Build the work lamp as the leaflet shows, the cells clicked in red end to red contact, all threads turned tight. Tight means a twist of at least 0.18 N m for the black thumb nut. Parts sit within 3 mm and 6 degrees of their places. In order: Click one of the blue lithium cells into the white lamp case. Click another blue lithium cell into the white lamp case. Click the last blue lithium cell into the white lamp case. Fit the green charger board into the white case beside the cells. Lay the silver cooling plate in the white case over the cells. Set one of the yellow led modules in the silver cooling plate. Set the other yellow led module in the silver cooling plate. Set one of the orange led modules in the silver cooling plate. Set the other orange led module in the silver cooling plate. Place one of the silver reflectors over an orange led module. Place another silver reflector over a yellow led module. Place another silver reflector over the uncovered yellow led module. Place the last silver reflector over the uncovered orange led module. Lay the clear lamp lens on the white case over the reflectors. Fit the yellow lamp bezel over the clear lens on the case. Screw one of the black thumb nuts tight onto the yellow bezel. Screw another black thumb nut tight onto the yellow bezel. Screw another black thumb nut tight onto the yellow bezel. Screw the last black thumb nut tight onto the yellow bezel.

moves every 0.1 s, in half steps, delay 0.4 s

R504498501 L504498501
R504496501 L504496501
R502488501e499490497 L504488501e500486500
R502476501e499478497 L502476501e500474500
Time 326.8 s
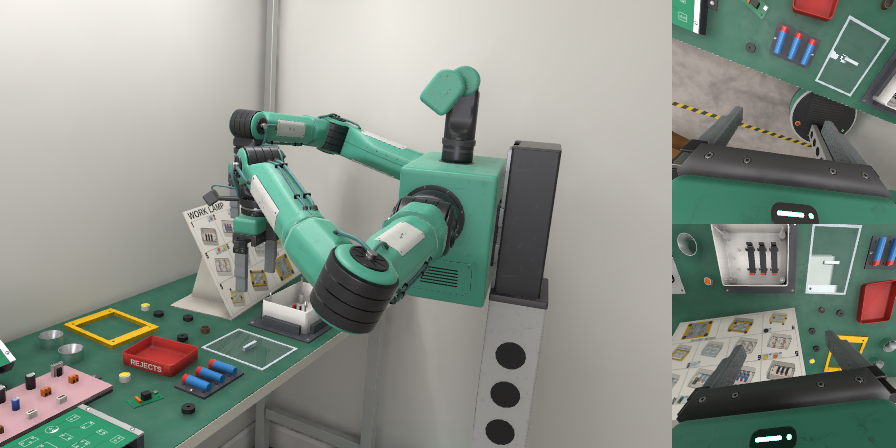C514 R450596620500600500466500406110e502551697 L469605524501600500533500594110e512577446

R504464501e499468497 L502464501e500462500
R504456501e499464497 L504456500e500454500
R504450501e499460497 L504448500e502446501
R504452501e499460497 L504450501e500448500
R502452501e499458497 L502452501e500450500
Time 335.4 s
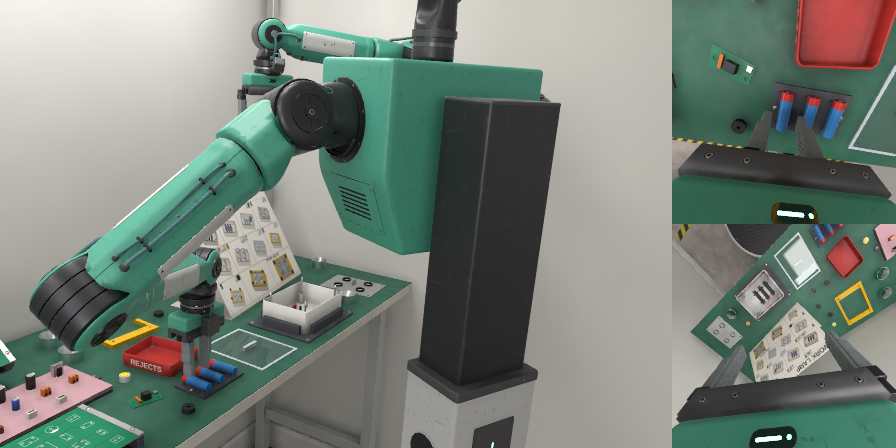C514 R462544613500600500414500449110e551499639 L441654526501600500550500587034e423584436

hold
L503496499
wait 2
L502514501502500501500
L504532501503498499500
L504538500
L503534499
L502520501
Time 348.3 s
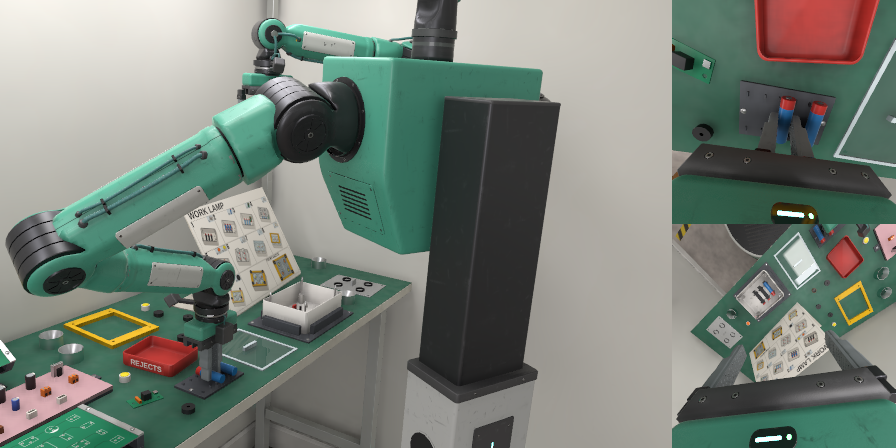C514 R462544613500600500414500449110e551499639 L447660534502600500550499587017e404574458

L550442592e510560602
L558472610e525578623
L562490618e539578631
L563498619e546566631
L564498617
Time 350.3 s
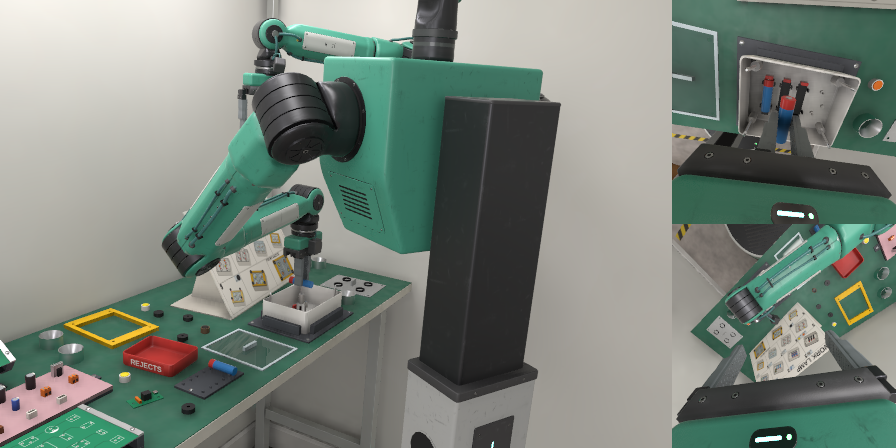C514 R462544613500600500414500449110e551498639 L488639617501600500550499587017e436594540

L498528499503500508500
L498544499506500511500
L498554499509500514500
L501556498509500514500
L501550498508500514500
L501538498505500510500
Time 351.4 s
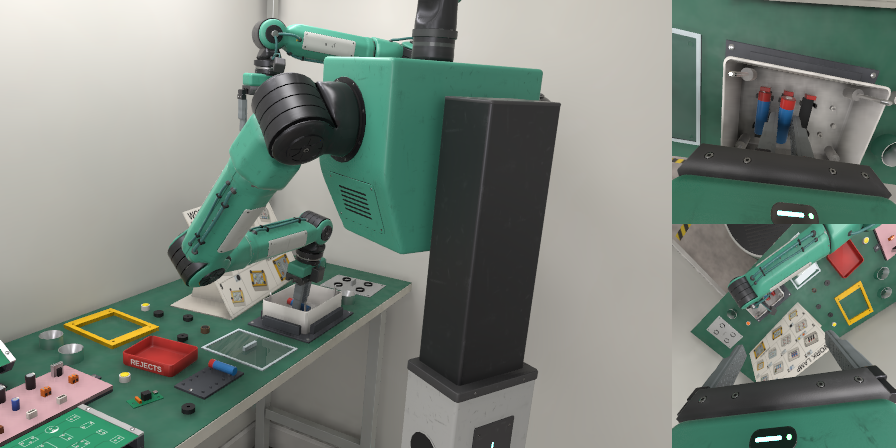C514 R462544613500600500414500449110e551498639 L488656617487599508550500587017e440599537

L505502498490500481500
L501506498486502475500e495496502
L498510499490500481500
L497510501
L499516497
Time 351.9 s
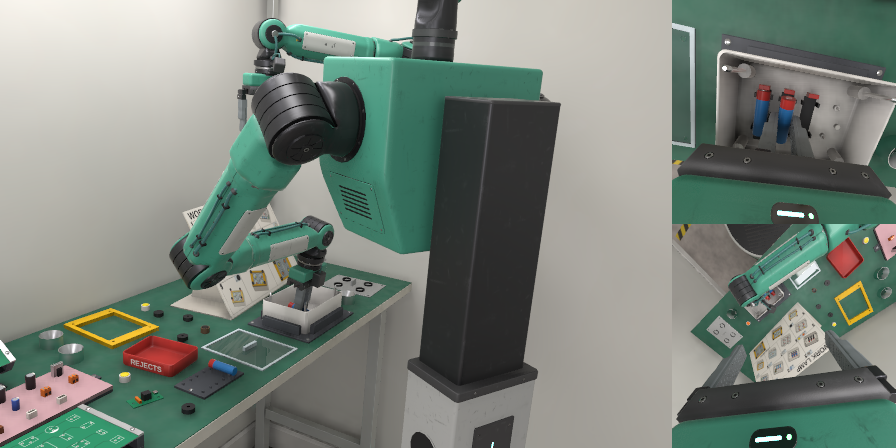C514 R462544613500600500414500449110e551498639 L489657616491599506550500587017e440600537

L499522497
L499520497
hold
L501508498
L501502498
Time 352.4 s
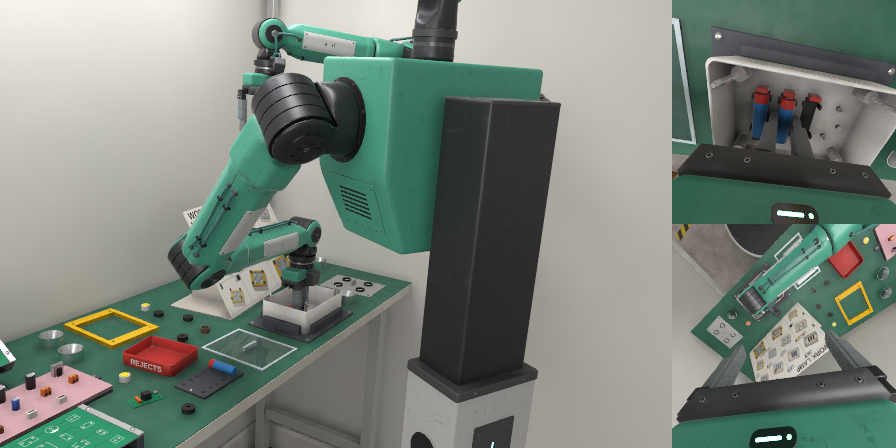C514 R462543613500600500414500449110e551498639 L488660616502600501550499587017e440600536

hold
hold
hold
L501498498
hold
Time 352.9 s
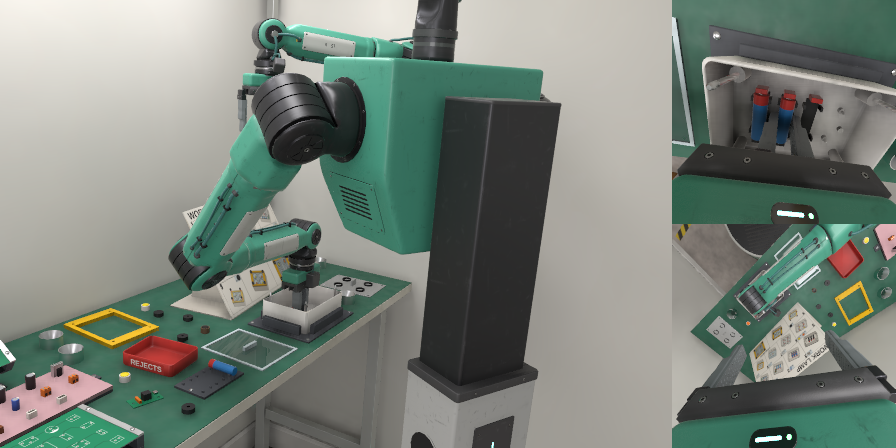C514 R462544613500600500414500449110e551499639 L488660617502600500550499587017e440600536

hold
hold
L501498498500500500510
L501498498500500500507
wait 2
L503490499
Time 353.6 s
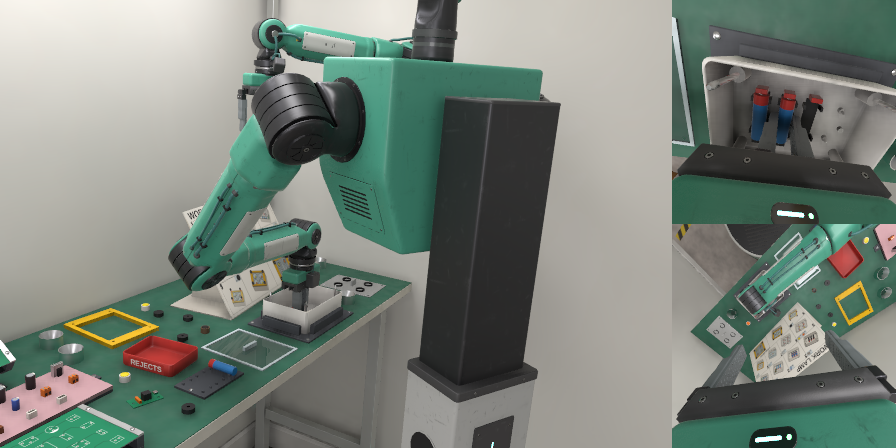C514 R462544613500600500414500449110e551498639 L488660617502600500550499587017e440600536

L501472498
L501444498
L500414500
L498392495
L492384482e469468514
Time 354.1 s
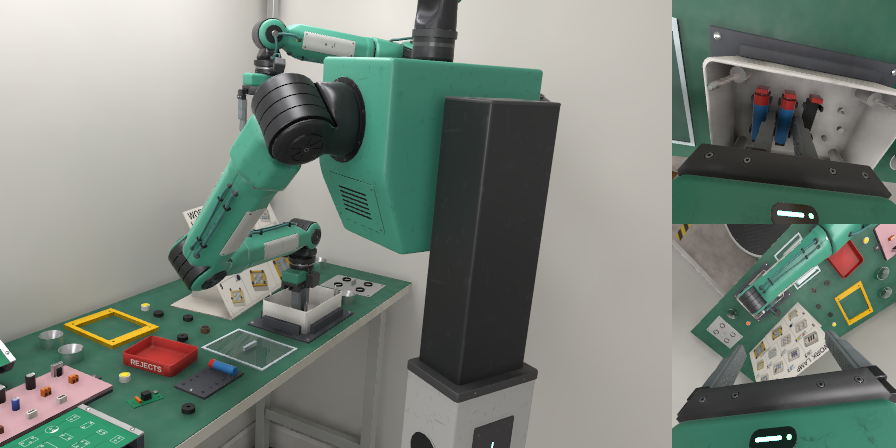C514 R462544613500600500414500449110e551498639 L488659617502600500550499587024e439599536

L482402459497500501510
L465442429
L452488402
L447520392
L448536390
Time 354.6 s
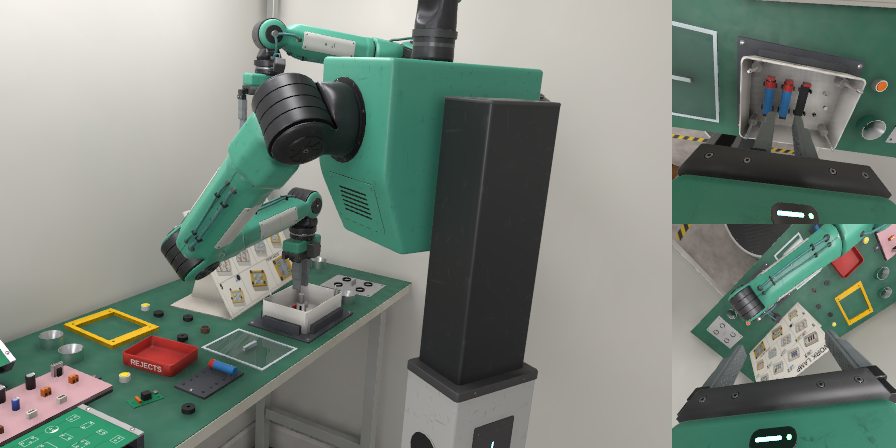C514 R462544613500600500414500449110e551498639 L487635614501600501550499587025e432593538

L449542393e446498389
L449542394
L449542394
L450540395
L450540395
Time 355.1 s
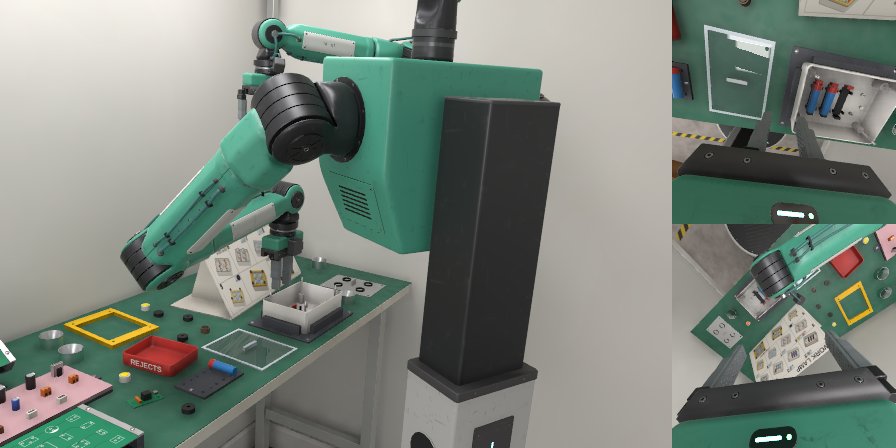C514 R462544613500600500414500449110e551499639 L474635589501600500550499587034e418595512

L450540395
L452538398e469448398
L458532413
L470524435
L482516457
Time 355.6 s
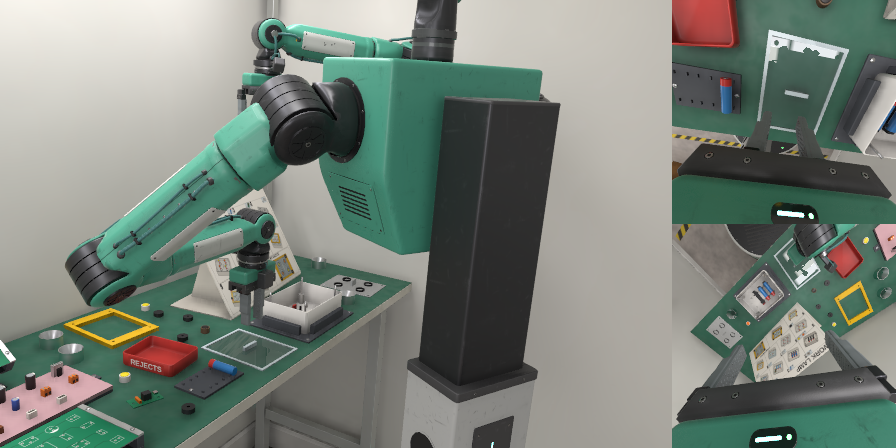C514 R462544613500600500414500449110e551499639 L460647561501600500550499587034e408588480

L493506480
hold
hold
L503516499501500503500
L503532497
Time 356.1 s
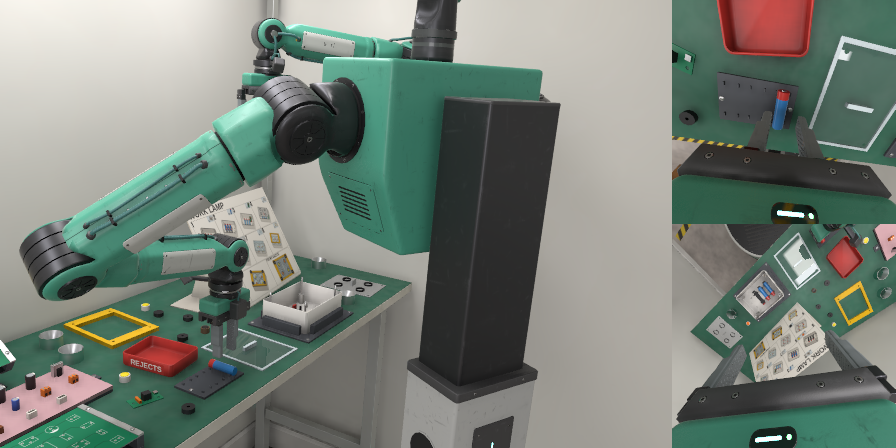C514 R462544613500600500414500449110e551499639 L452654543502600500550499587034e404579465

L503538497
L503534499
L502520501
L503506499
L503500499
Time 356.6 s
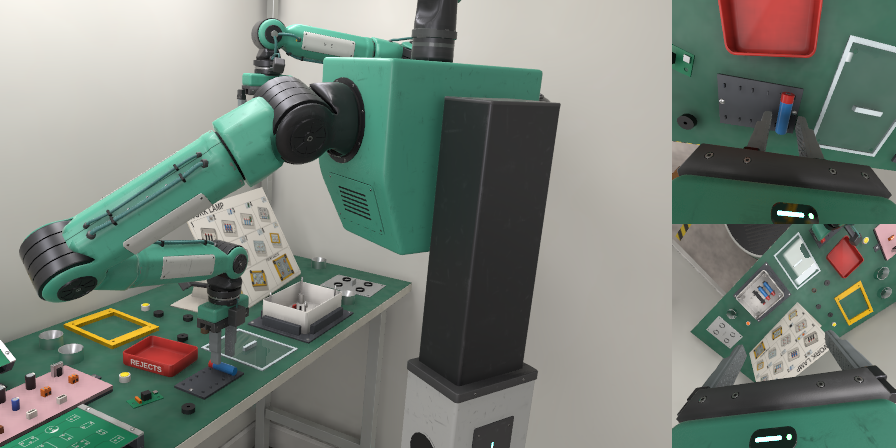C514 R462544613500600500414500449110e551499639 L452658543501600500550500587034e406581465

L503498499500500500466
hold
hold
hold
hold
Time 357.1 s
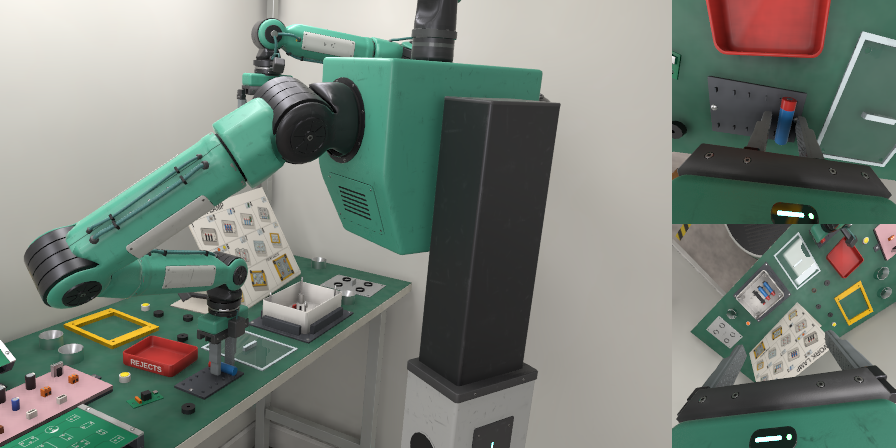C514 R462544613500600500414500449110e551499639 L452662543501600500550500587034e406582465

hold
L503474499
L504446501
L509414514
L518400531e484488535
L534414562
L548442592
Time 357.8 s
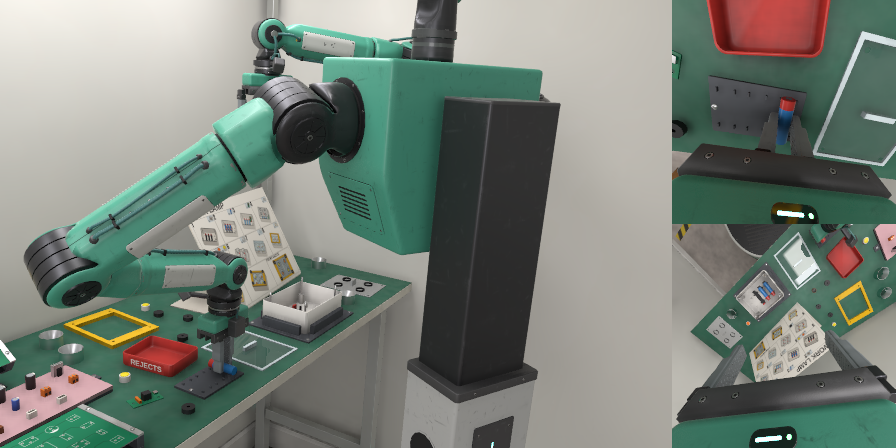C514 R462544613500600500414500449110e551499639 L452659543501600500550499587017e405580465

L558470610
L560488616
L562496616e547546628
L560498616e549532624
L560498616e555524620
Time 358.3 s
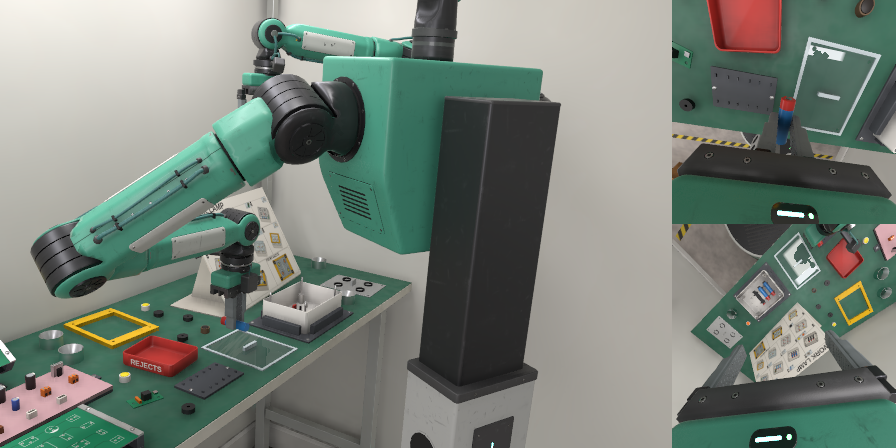C514 R462544613500600500414500449110e551499639 L459639558501600500550500587017e407587485

L561498614e560518616
L561496614e562508612
L560496616e565500609
L559496613503502499500e565492602
L556498605e565486594
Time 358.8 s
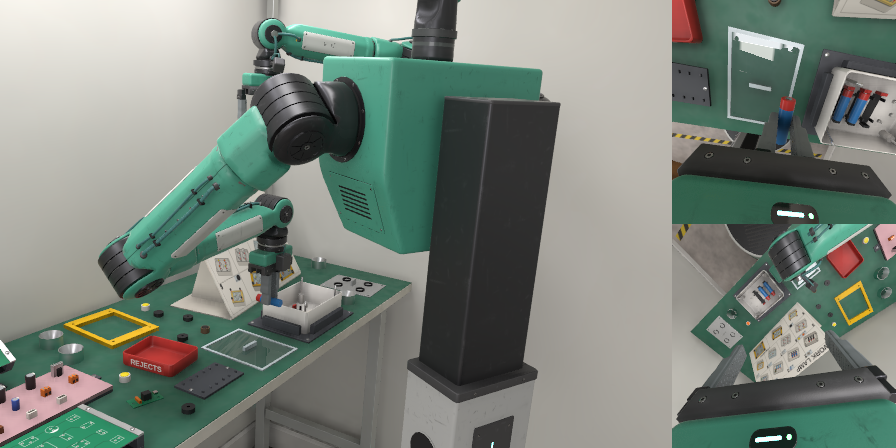C514 R462544613500600500414500449110e550498639 L474639589501600500550500587017e422596518

L544498581
L530498555
L513498527
hold
hold
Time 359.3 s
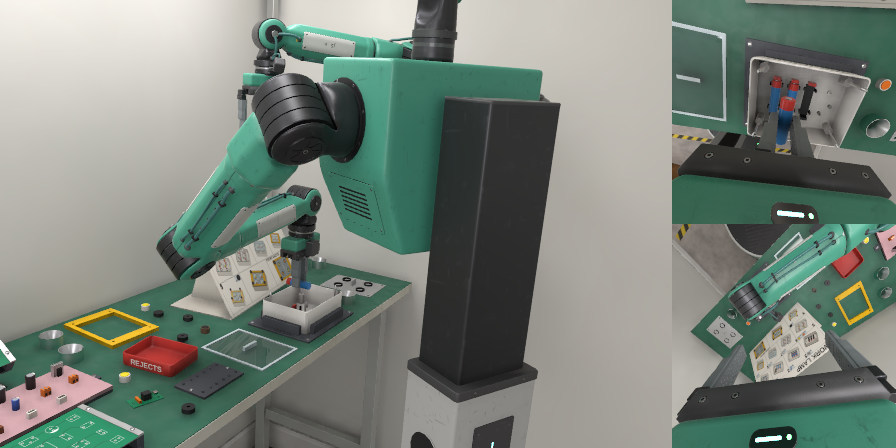C514 R462544613500600500414500449110e551499639 L488639616501600500551500586017e436595540

hold
hold
L503498499
L502506501501498503500
L500520500502496505500
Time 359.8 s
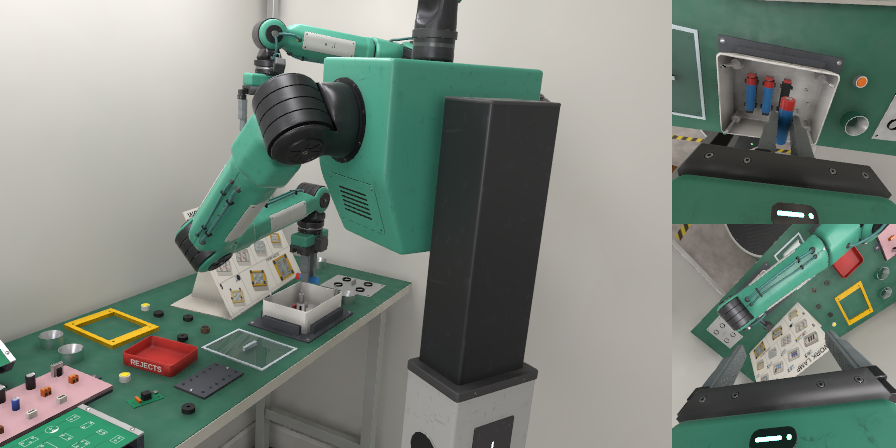C514 R462544613500600500414500449110e551499639 L492639624501600501551499586017e441593546

L498538499505498510500
L497550501508500514500
L500554500509500514500
L500552500509500514500
L501546498508500512500
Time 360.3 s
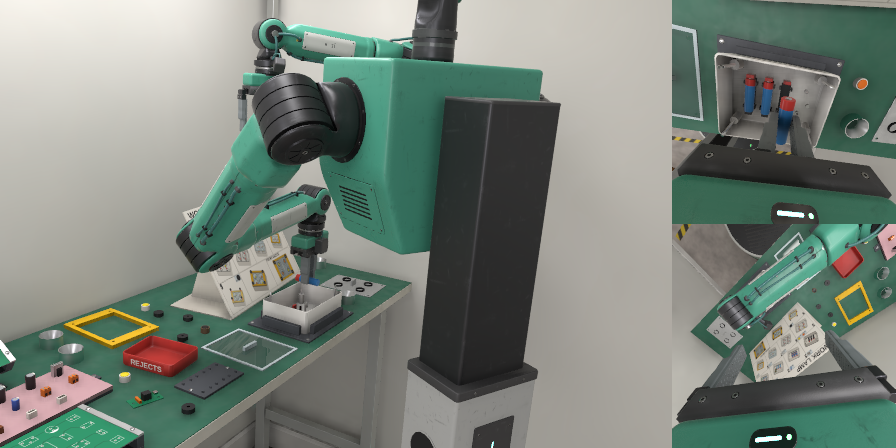C514 R462544613500600500414500449110e551499639 L492642624498600501549500587017e442594545

L501534498505500508500
L501520496e503500503
hold
L503500497
L508500495498500495500
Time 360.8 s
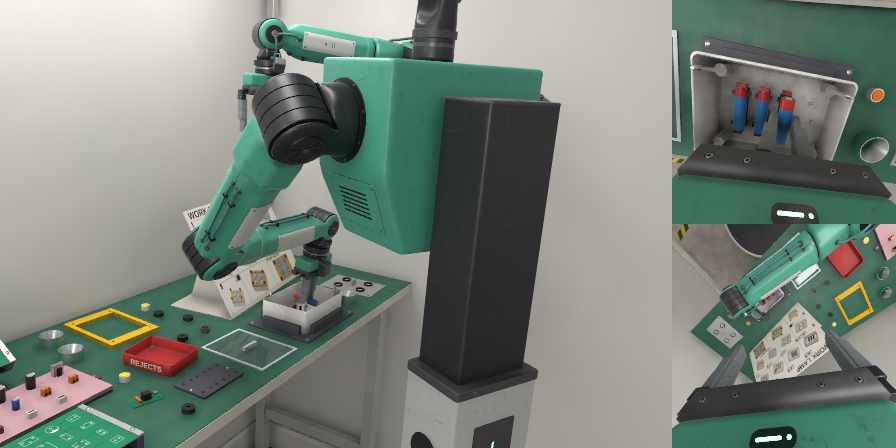C514 R462544613500600500414500449110e551499639 L492654624487599508549499587017e445597544

L508502495492500486500
L503504499486500475500
L500506500488500476500
L496510499
L496514499499500497500
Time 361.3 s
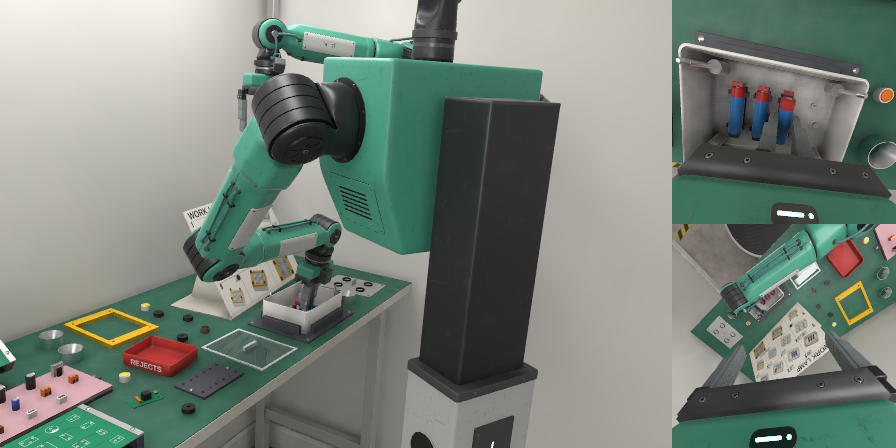C514 R462544613500600500414500449110e551499639 L493658624488599508549499587017e445598543

L498520499
L498522499
hold
L498510499
L498504499
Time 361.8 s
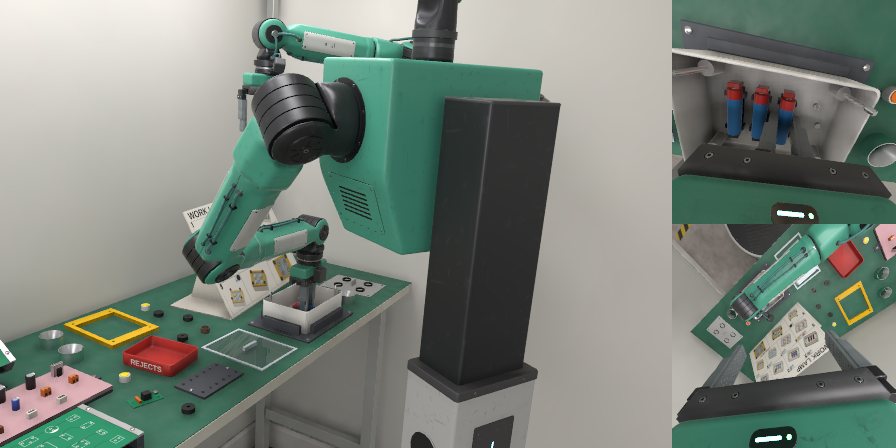C514 R462543613500600500414500449110e551499639 L492660624501600501549499587017e446599543

L498502499
hold
hold
hold
L501498498
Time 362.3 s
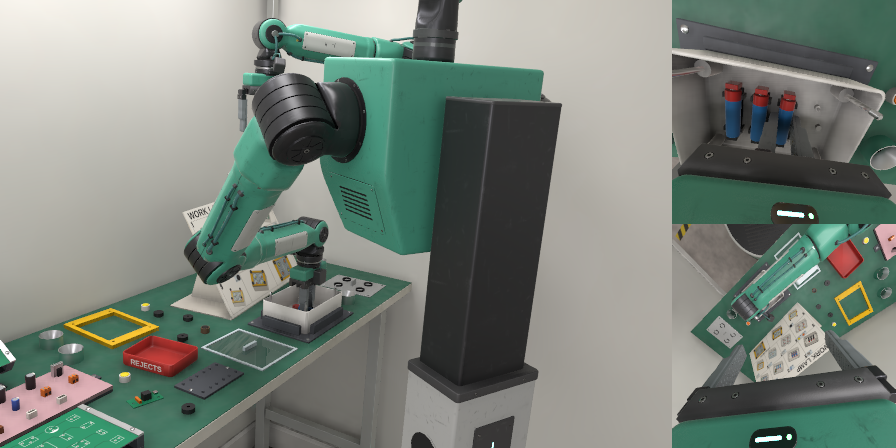C514 R462544613500600500414500449110e550499639 L492661624501600501549499587017e446599543

hold
hold
hold
L501498498500500500510
L501498498500500500507
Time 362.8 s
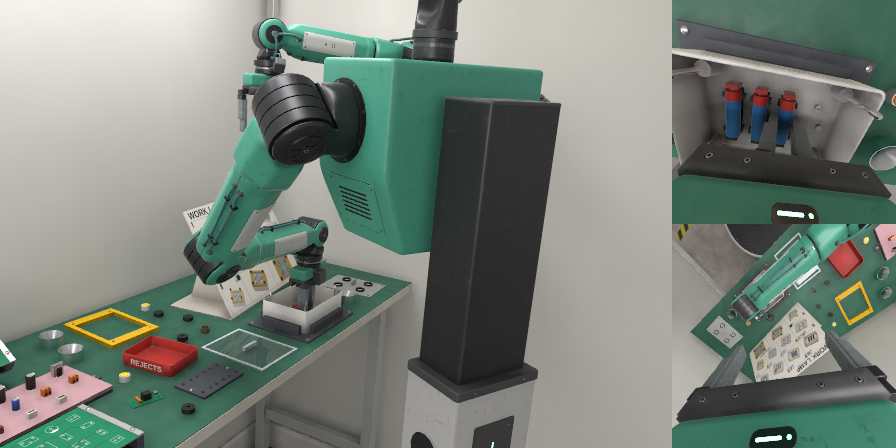C514 R462544613500600500414500449110e551499639 L492661624501600501549499587017e446599543

hold
hold
L501490498
L501468498
L501438498
L501406498
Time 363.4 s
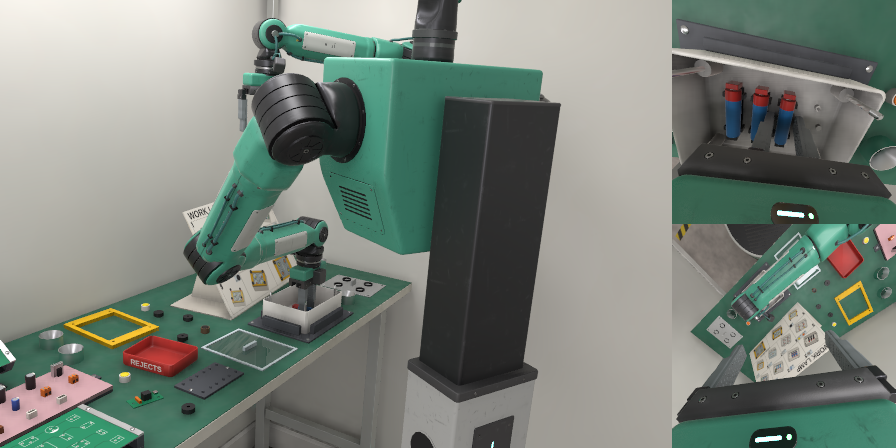C514 R462544613500600500414500449110e551499639 L492661624501600501549499587027e446599543

L497384492e474470518
L487378478499504502500e462468511
L470398454499506502506e451476488
L450442423498508499500e436492450
L436484398498508499500e427504418
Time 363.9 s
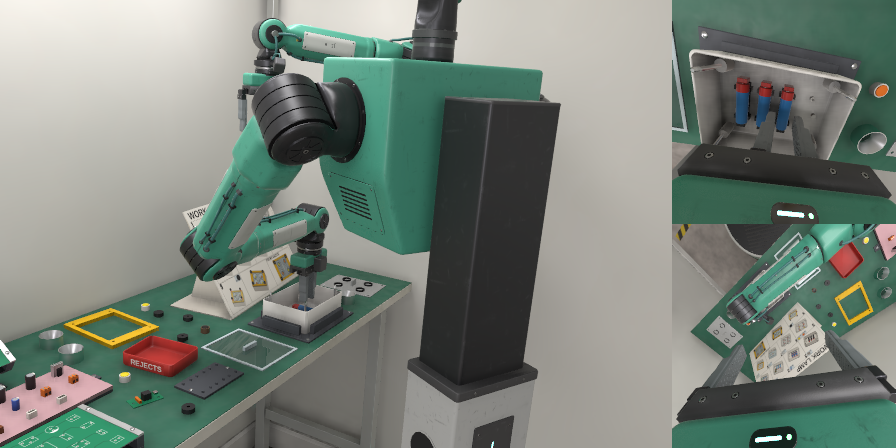C514 R462544613500600500414500449110e551499639 L492646624501600501549499587024e441595545

L430512387498508499500e426508398
L430524387498510499500
L429530389498510499500
L431530390497510501500
L433528390499510502500
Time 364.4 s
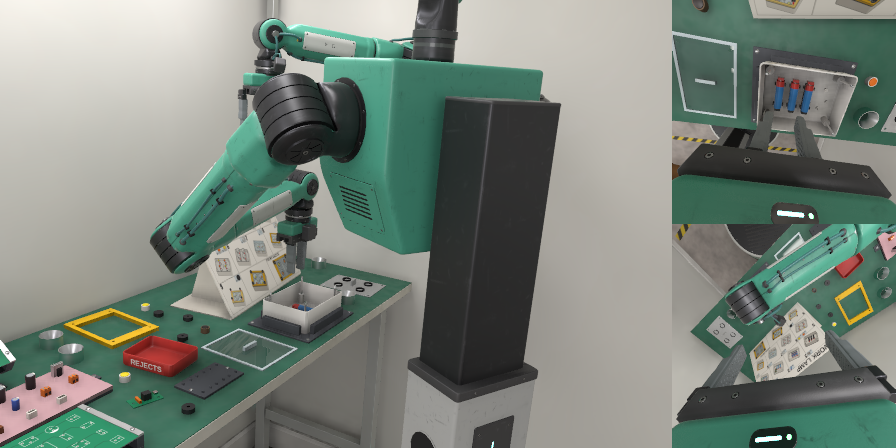C514 R462544613500600500414500449110e551499639 L481629606500600501554499584030e425593529

L432528392500510500500
L430528392500508500500e451454378
L430526392498508499500e454442381
L432526392498510499500e463436385
L432526392499510502500e471428386
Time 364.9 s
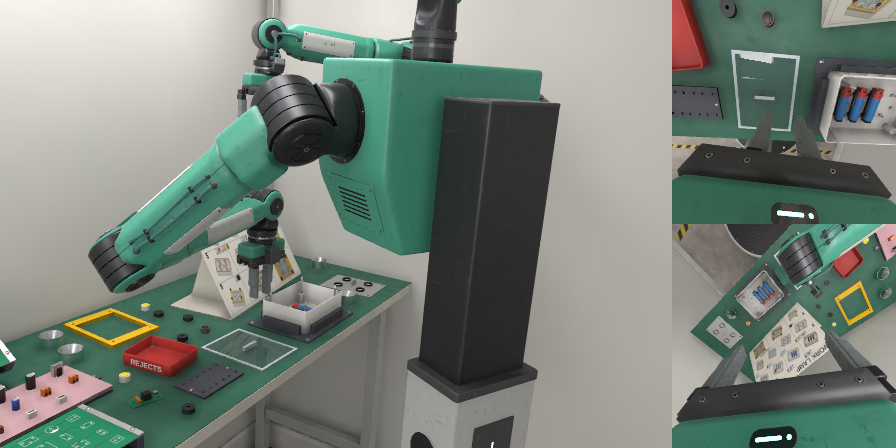C514 R462544613500600500414500449110e551499639 L464636580500600500561499579030e412591504

L434526393499510502500e477422393
L435526391500510500500e481412400
L432526392500508500500
L432526392498508499500
L435526398498506499500
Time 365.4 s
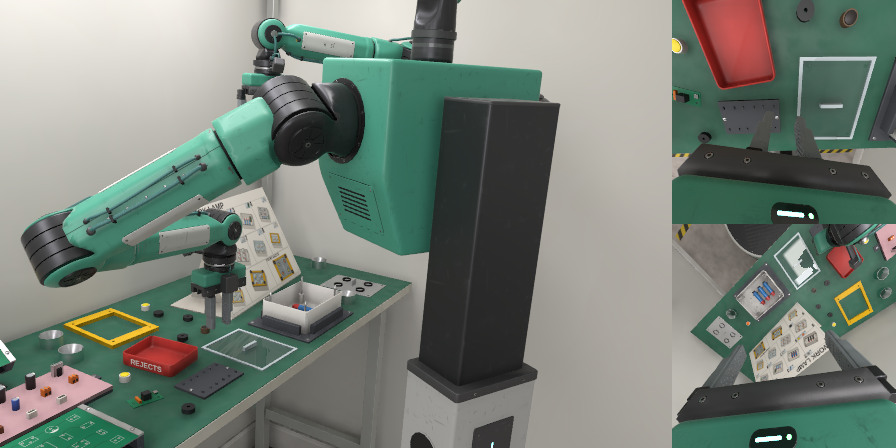C514 R461543613500600500414500449110e551499639 L443644549501600500568499573030e400571465

L441522409500504500500
L456516430
L473510453499502502500
L489502479
L498498493
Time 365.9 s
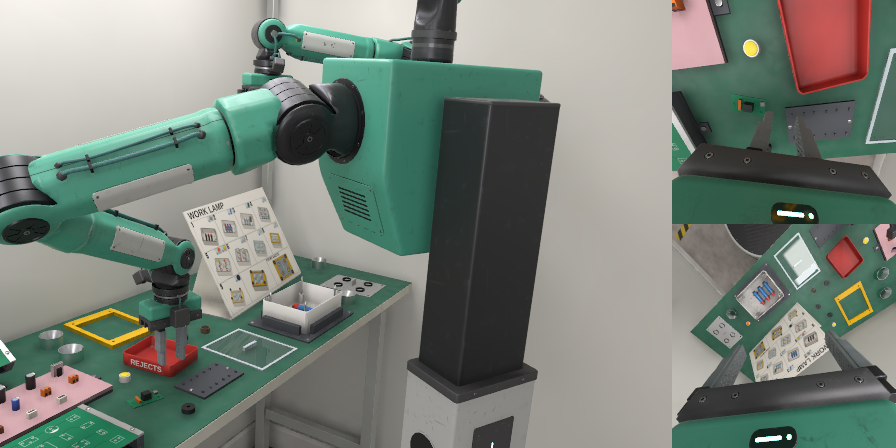C514 R461544613500600500414500449110e551499639 L425652522501600500573499568030e398547445

hold
hold
L503516503500498500500
L502534505501498498500
L503542503
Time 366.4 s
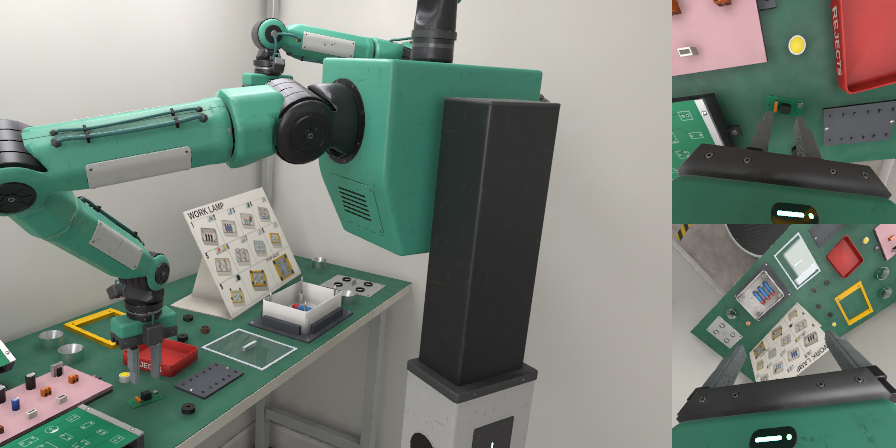C514 R462544613500600500414500449110e551499639 L420654513501600500574499567030e398542443

L504536501
L503522499
hold
L503498499
L503498499500500500470
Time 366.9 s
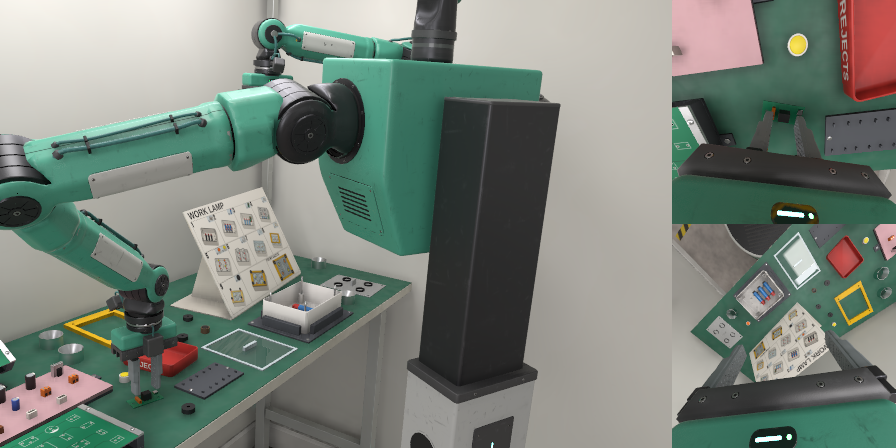C514 R461544613500600500414500449110e551499639 L420662514502600500573498568030e398548444

hold
hold
hold
hold
hold
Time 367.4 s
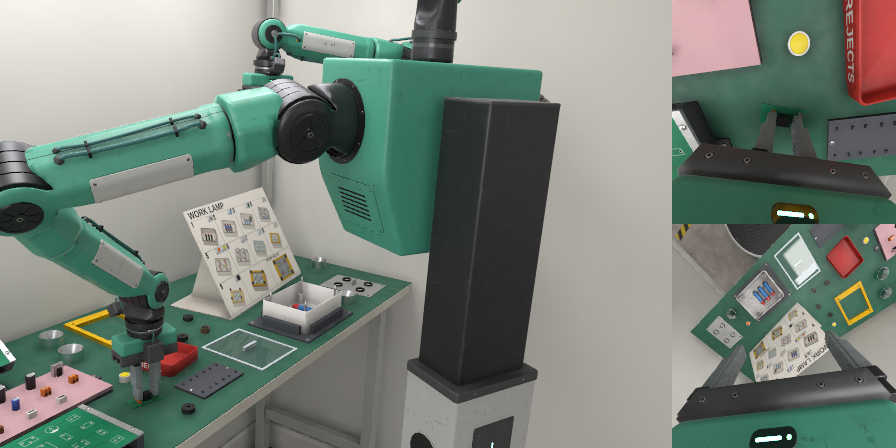C514 R462544613500600500414500449110e551499639 L420663514502600500573498568015e398549445

R515516512500500500460 L503474499
R526538527500502500460 L504446501
R540564546500508500460 L509412510499504502500
R551580556500514500460 L518396524499512502500
R559590564500522500460 L537406549500520500500
R558594565500528500474 L554432577500528500500
R556596567500530500500 L566464596500532500500
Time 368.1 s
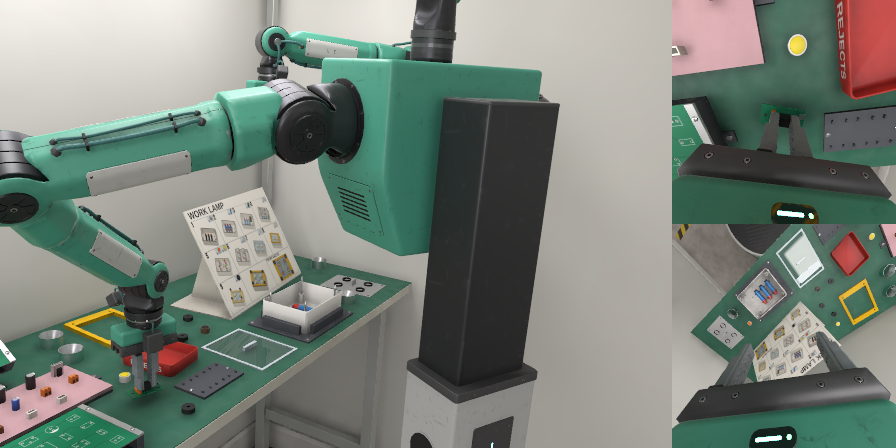C514 R466551618500600500413500451069e556503643 L421653515502600500574499567015e398542443

R556596567500530500500 L570486607500534500500e497616587
R556594567502530501500 L572498607500536500500e503614604
R558596565502530501500 L574498608500536500500e511606616
R560594566500530500500 L574498608502536501500e518596620
R560594566500530500500 L574498608502536501500e524582627
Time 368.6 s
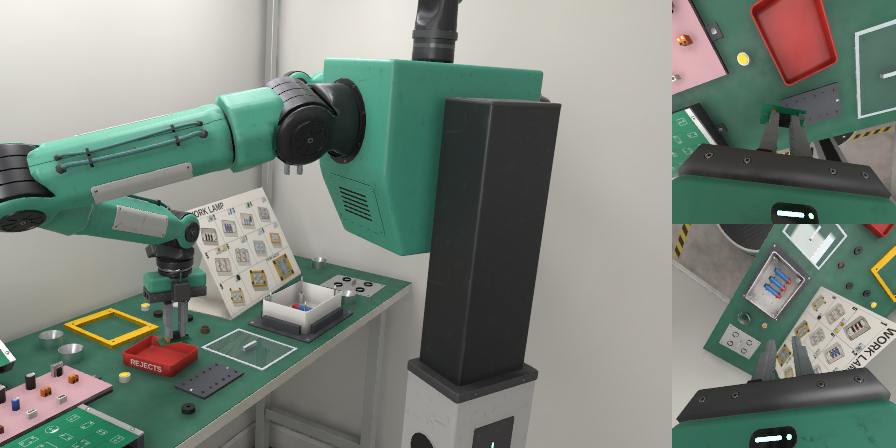C514 R480576636501600500404500474022e572517650 L434638535501600500588499547015e397556454

R558594565502530501500 L573500605500534500500
R556594567502530501500 L572498607500534500500
R556594565500530500500 L571498605502534501500
R556594565499530502500e527542497 L572498607502536501500
R556594565502530501500 L571498605500536500500
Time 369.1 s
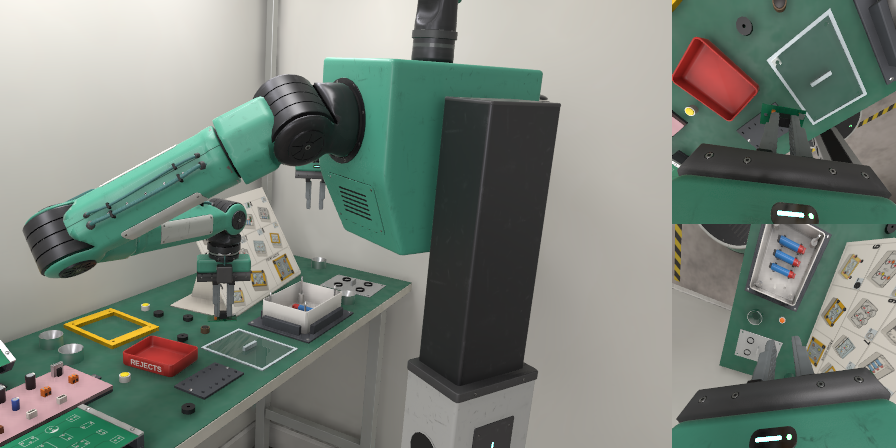C514 R495602654501600500400501501022e586529652 L452638564501600500599499515015e401579485

R558594567502530501500 L573498605500534500500
R556594565500530500500 L571498605502534501500
R555594564500530500500 L570498607502536501500
R553590561502524501500 L570498607500534500500e564486613
R550584558502518501500 L571498605500532500500e570480608
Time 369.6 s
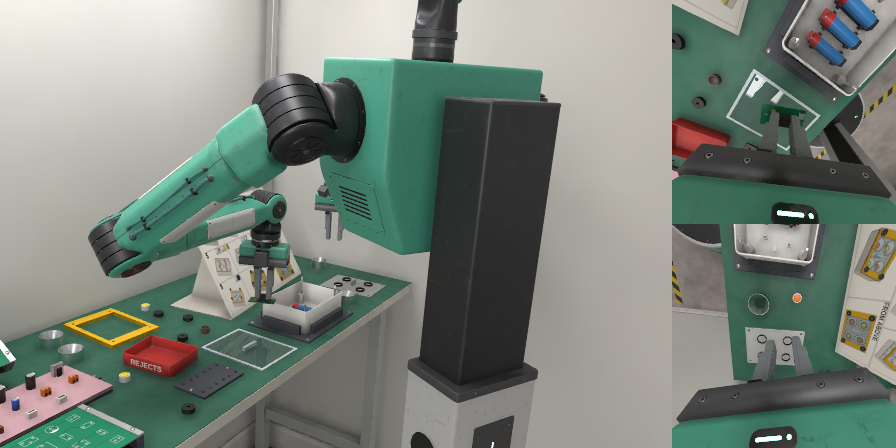C514 R510628672500600500404500529022e595541651 L471638592501600499599499483015e414588519

R540566546502510501500 L568498601503526499500e574480597
R527546530 L563498593503520499500
R512520513 L549496573
L533496549502504501500
L515498523
